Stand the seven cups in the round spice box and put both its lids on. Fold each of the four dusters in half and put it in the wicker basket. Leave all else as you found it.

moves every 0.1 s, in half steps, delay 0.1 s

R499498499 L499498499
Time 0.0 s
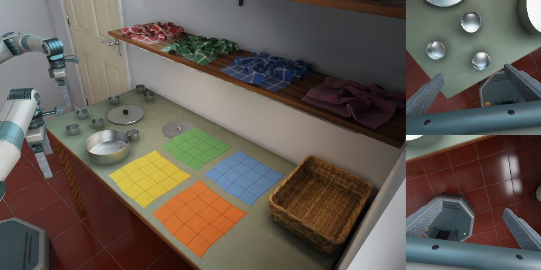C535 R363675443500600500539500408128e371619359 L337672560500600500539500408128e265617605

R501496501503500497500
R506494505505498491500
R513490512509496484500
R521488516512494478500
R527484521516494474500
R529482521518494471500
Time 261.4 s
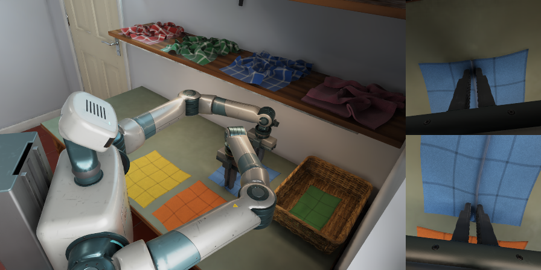C535 R535717459500600500573500431012e538647374 L571717494500600500573500432012e490649519

R499506499500500500496 L497506497500500500496
hold
R497504497 L497504497
hold
R497504497500500500497 L497504497499502501497
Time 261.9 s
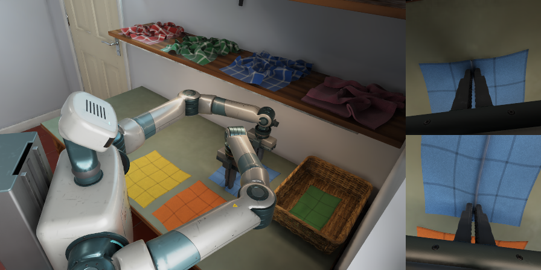C535 R535717459500600500573500431007e538647374 L571717494500600500573500432007e490649520

hold
R497504497500500500497 L497506500500500500497
hold
L499504499
hold
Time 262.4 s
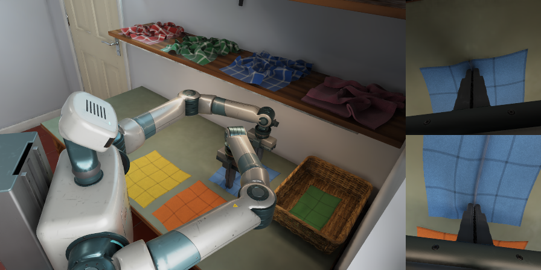C535 R535717459500600500572500431002e538647374 L571717494501600500573500431002e489649520

hold
R497506497
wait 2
R497498497 L497498500
R497488497 L496488499
R497476497 L497474500
R497462497 L499460499
R498454496 L497452497501502501500
R498452496 L497452497
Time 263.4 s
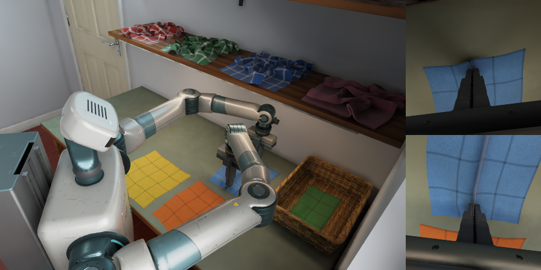C535 R535714459500600500573500431002e539645374 L571714494500600500573500431002e489647520

R500454497 L499452499
R499454499 L499452499499500499500
R499454499503500497500 L499454499491500492500
R498456496503500494500 L497456497485500484500
R501458496502500491500 L500458497479500478500
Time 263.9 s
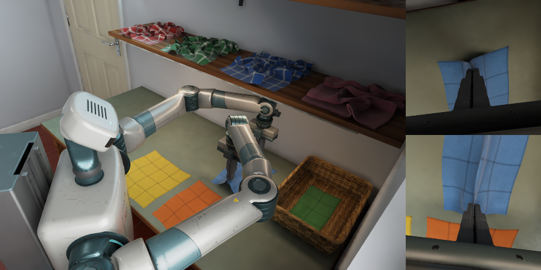C535 R535704459501600501573500431002e538639374 L571703494502600498572497431002e489643520

R501460496502500491500 L501460496476500476500
R501462496504500490500 L503462494476500476500
R503462494504500490500 L504464493476500476500
R504464493504498490500 L504464493476500476500
R505466494502498489500 L504464493476500476500e452508527
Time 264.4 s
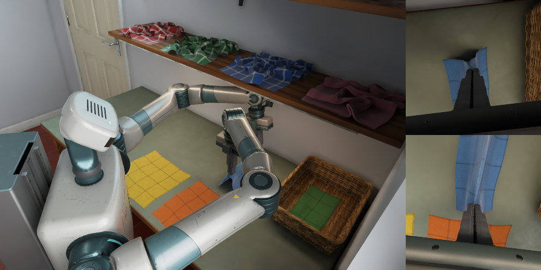C535 R536695458508600503573496431002e539633372 L571696494519596481570473433002e479645527

R507468493502500489500 L507466493477500474500
R508468491504500487500 L507466493477500474500
R512466489504500487500 L511466491477500474500
R515466486502498489500 L512466489479498476500
R519468482502498489500 L518466484482498478500
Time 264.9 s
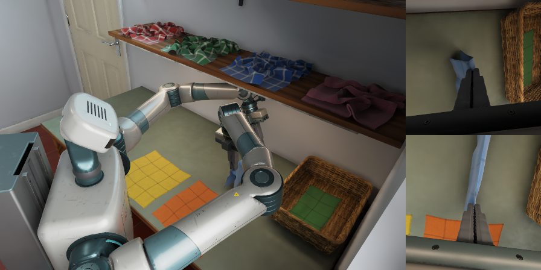C535 R538689457517598505572491432002e539628370 L573689492536587466562450440002e468647533

R524468479501498490500 L522466482483498480500
R526470477502500491500 L526468477485498481500
R527472476501500493500 L526474480486498482500
R522478482501500493500 L522478482491498486500
R515484486 L515484486494498489500
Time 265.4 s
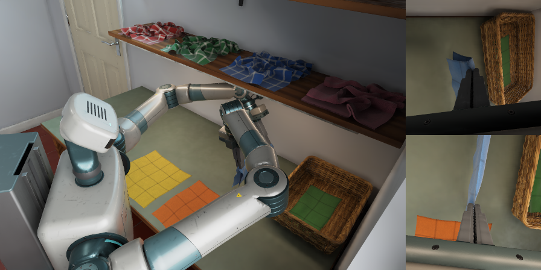C535 R544683453523597507572488432002e540623365 L579682489548576457555435448002e465650534

R508490491
hold
R501498496501500499500 L500496497
R498498496
hold
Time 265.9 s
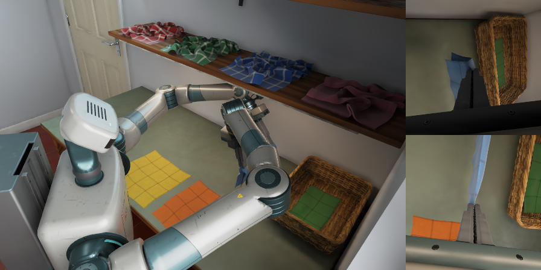C535 R546681452525597507572486432002e540622363 L580681488551573456553432449002e464650534

R497498497
hold
hold
hold
hold
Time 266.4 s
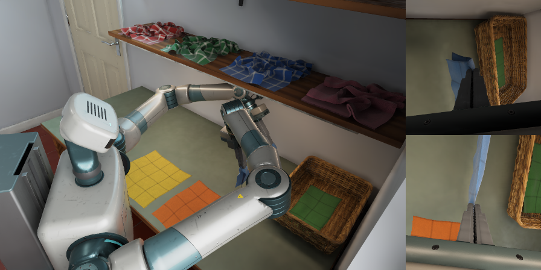C535 R545681452525597507572486432002e541622363 L580681488551574456553432449002e464650534

hold
R507498493499500499500 L507496493
R516498485497500497500 L516496485
R530496476494500495500 L530496479
R540496471494500492500 L540496471501498499500
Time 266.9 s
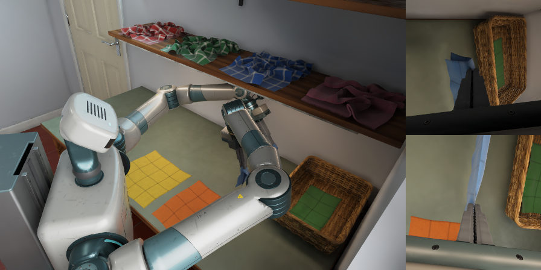C535 R547681451526596506572485432002e541622363 L582681487551574456553432449002e465650534

R546496466491500489500 L548494468
R550496462489500488500 L552494463501498496500
R553494459489500488500 L553494462
R553496459489500488500 L552496461503498497500
R553496459491500489500 L553496462503496497500
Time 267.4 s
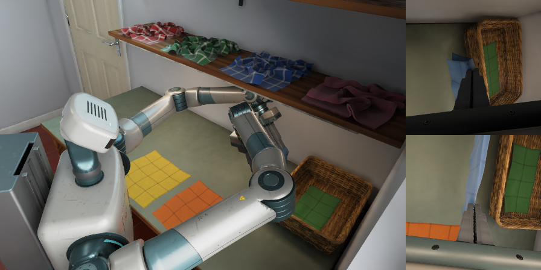C535 R558681444533594500571475434002e542620359 L593681480552573456553432449002e475650529

R550496459490500491500 L552494461e555492466
R552496458490502491500 L552494461e553490465
R552496458489500488500 L552494458
R550496456489500488500 L550496456501498496500
R550496456489500488500 L549496458
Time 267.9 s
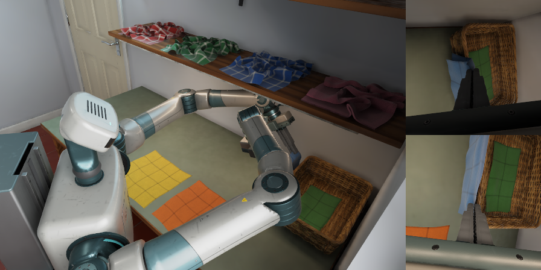C535 R569681436540591493568465436002e543618355 L604680472554573458553432449002e486648522

R550494456489500488500 L549496458503496497500
R549496455489500488500 L547496457
R549496455490502491500 L547498454
R547496454488502492500 L546498452500498497500
R547496454487504494500 L547498454
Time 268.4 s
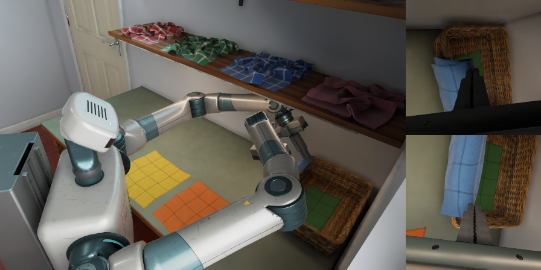C535 R579680427547587487565456439002e544617351 L614680463555573459553432450002e496648514

R546496452487504494500 L546498452500498497500
R546498452487504494500 L546498452500498497500
R546500452487504494500 L546498452
R546500452487504494500e503504500 L546498452501498496500e544494445
R546500452486504495500e504510498 L546498452
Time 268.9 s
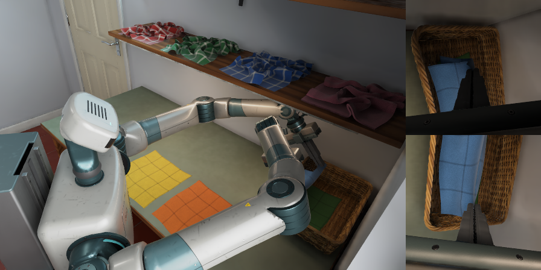C535 R591680417550583476561446442002e545617349 L625680453556572460553431450002e506648504

R544500451486504495500 L546500452
R544502451484506497500 L546500452
R544502451484508497500 L546502452
R546502452486508498500 L544502454
R544504454486510498500 L544502454
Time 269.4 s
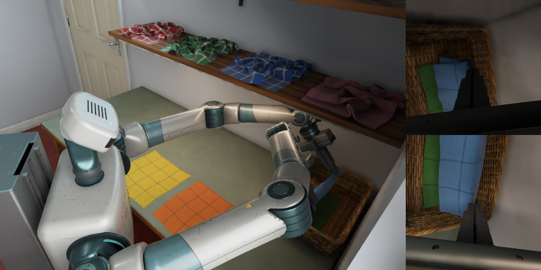C535 R600681408551579466558439445002e545618348 L635681444557572460552431450002e514646492

R544504454484508499500 L544504454
R539504457486508498500 L542504457
R534504463487506499500 L534504463
R525504472490506499500 L525502472
R517502478 L516500479
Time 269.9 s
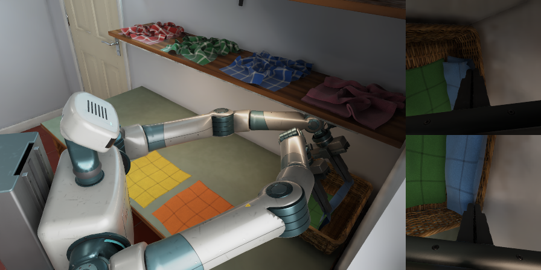C535 R610682398549574454554433449002e546621350 L645682434557572460552431450002e522646477

L508500488
hold
hold
hold
hold
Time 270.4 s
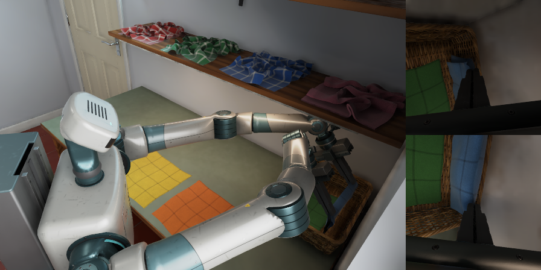C535 R612683396548573452553432450002e546622351 L647683433558572460552431450002e524646472

hold
hold
hold
hold
hold
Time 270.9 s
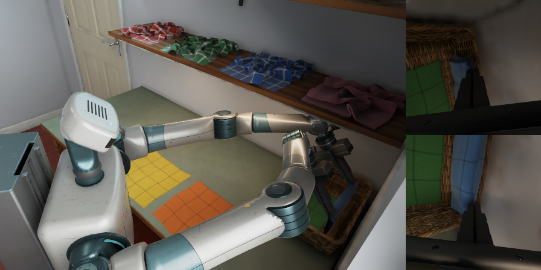C535 R612683396548573452553432450002e546622351 L647683433558572460552431450002e524646472

hold
hold
hold
hold
hold
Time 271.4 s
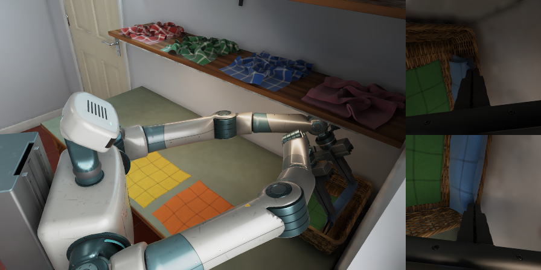C535 R612683397548573452553432450002e546622351 L647683433558572460552431450002e524646472

hold
hold
hold
hold
hold
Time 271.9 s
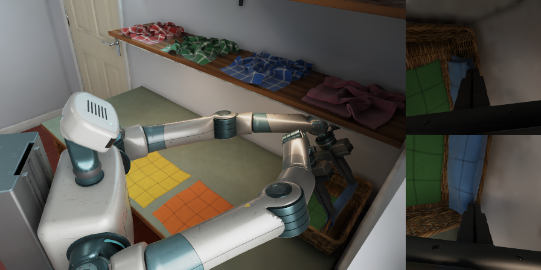C535 R612683397548573452553432450002e546622351 L647683433558572460552431450002e524646472

hold
hold
hold
hold
hold
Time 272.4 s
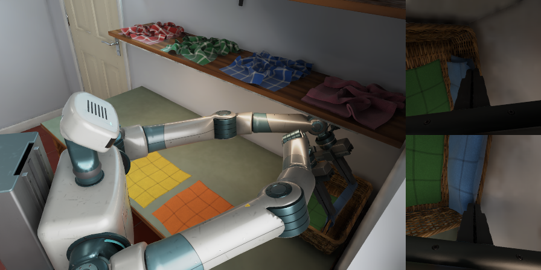C535 R612683397548573452553432450002e546622351 L647683433558572460552431450002e524646472

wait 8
R496500502 L494500503500500500500
R493504505501500501500 L492502506501500501500
R490506508 L489504509
R490506508503500503500 L489504509503500503500
R489506509 L489506509
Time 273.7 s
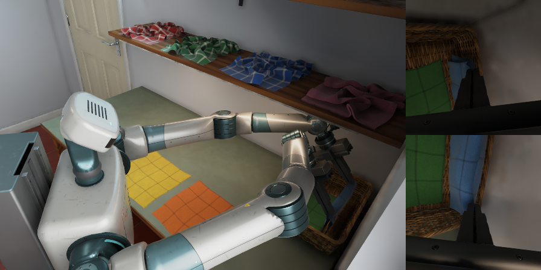C535 R612684397548574453554433449002e546622351 L646683434557572460552431450002e524646473

R490506508502502504500 L489506509502500504500
R490506508 L488506511
R490506508502500504500 L488506511502500504500
R489506509 L488506508
R488506508503500503500 L489504506503502503500
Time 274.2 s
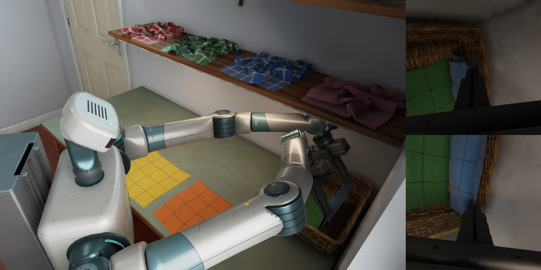C535 R610685400546576453555435448002e545623353 L644685436555574461554433449002e523646475

R489506506 L489506506503502503500
R489506506503500503500 L488506508
R490508508503500503500 L488506508503500503500
R490508508503500503500 L488506508503500503500
R489508506 L489506506503500503500
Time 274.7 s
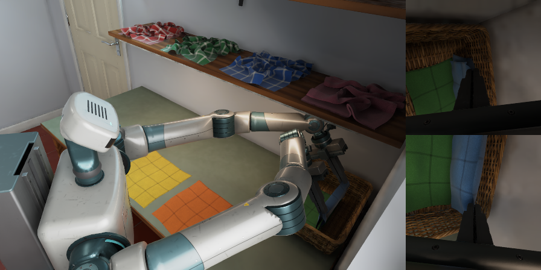C535 R608687402545577455556437447002e545624354 L643687438553576462555435448002e523647476

R489506506503500503500 L489506506503500503500
R489506506503500503500 L488508508502500504500
R489506506503500503500 L488508508502500504500
R489508506503500503500 L488508508
R489508506 L489506506503500503500
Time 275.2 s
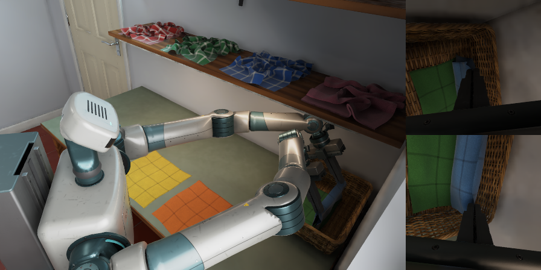C535 R606689404543579456558439446002e545625354 L641689440551578463557437447002e522647477

R490508505503500503500 L489506506503500503500
R490508505 L488506505503500503500
R490508505503500503500 L488508505503500503500
R489508506503500503500 L488508505503500503500
R489508506503500503500 L489508506503502503500
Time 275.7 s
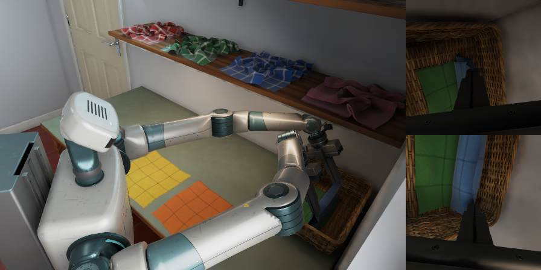C535 R605691405542581458559441445002e545626355 L639691442549579465558440445002e521648479

R489508506503500503500e499510504 L489508506503502503500e503496494
R490508505e500514506 L489508506503500503500
R490508505503500503500 L489506506503500503500
R490508505503500503500 L489506506
R490508505503500503500 L488508508502500504500
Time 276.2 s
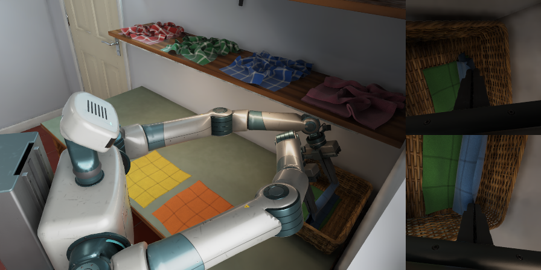C535 R603693407540582459560443444002e546627355 L637693443547581466559442444002e521647480

R490510505503500503500 L488508508
R489510506 L489508506503500503500
R488508505503500503500 L489508506503500503500
R488508505 L489508503503500503500
R489508503503500503500 L489508503503500503500
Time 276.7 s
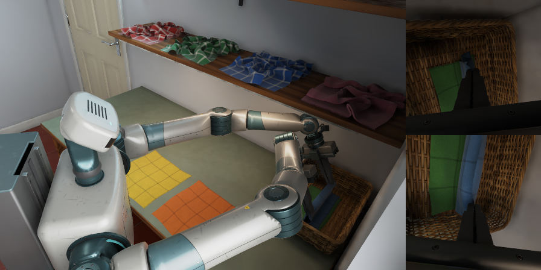C535 R601696409539583461561445443002e546629355 L635696445546583467560444443002e520648481

R490510505503500503500 L489508503503500503500
R490510505503500503500 L489508506503500503500
R490510505503500503500 L489508506503500503500
R490508505503500503500 L489508506503500503500
R490508505503500503500 L489508506503500503500
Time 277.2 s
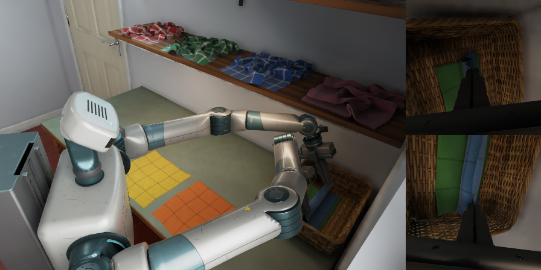C535 R599698410537585463562447442002e546630355 L634698447544584468561446442002e520648482

R489508506503500503500 L489508506503500503500
R489510506 L489510506502500504500
R490510505503500503500 L490510505502500504500
R490508505 L490510505503500503500
R490508505503500503500 L490508505503500503500
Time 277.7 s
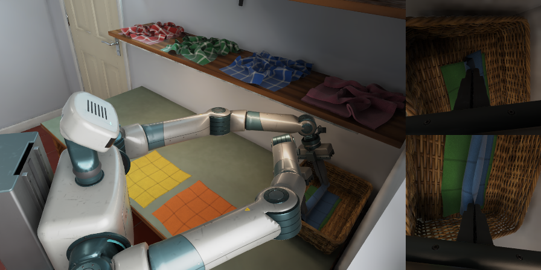C535 R598700412536586464563449441002e546631356 L632700448541586469563449441002e520649483

R490508505503500503500 L489508506503500503500
R490510505503500503500 L489508506
R490510505503500503500 L490510505503500503500
R490510505 L490510505503500503500
R490510505503500503500 L490508502503502503500
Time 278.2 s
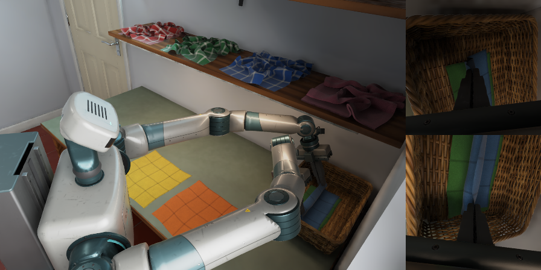C535 R596703414534588466564452440002e546633356 L630703450540587471564451440002e519650484

R490510505 L489508503503502503500
R490510505503500503500 L490508505503500503500
R490510505503500503500 L490510505503500503500
R492510503 L490510505503500503500
R492510503503500503500 L490510505503500503500
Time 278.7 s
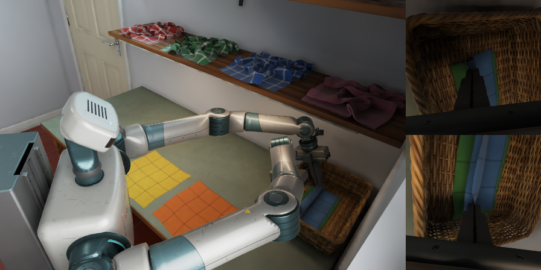C535 R594705415533589468565454439002e546634356 L629705452537588472564454439002e519650484

R492510503 L492508503503500503500
R490510505504500501500 L492508503503500503500
R490510505504500501500 L492508503503500503500
R492510503503500503500 L490510505503500503500
R492510503503500503500 L490510505503500503500
